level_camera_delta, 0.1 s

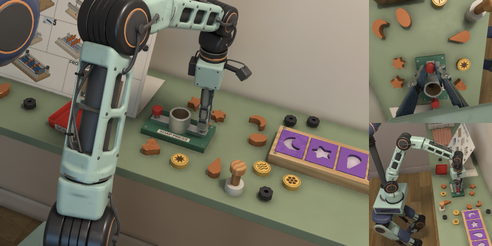R 120 798 1019, 0 100 0, -22 0 -98, 27. Camera 1794, 6 62 78, 100 -9 0

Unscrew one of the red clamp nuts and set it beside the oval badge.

R499500500500442500473
